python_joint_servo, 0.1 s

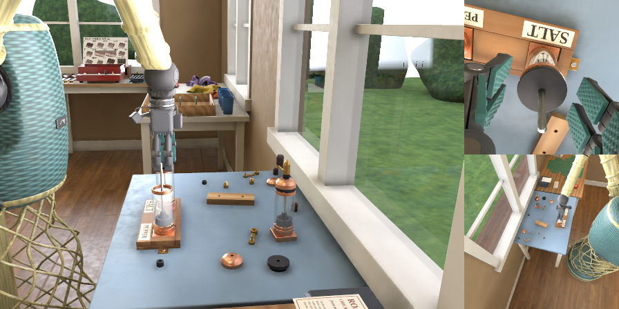R joints 142 17 38 134 -62 -40 75, 492 -45 953, 0 0 -100, -7 100 0, 70. Torso joints 614. Base. Camera 711 -1111 1310, -3 95 -30, 100 4 1
arm.servo_j([2.482, 0.301, 0.667, 2.341, -1.074, -0.697, 1.315])
arm.gripper.move(0.070)
torso.move(0.614)
base.move(0.000, 0.000, 0.000)

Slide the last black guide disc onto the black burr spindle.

arm.servo_j([2.491, 0.308, 0.673, 2.342, -1.062, -0.707, 1.306])
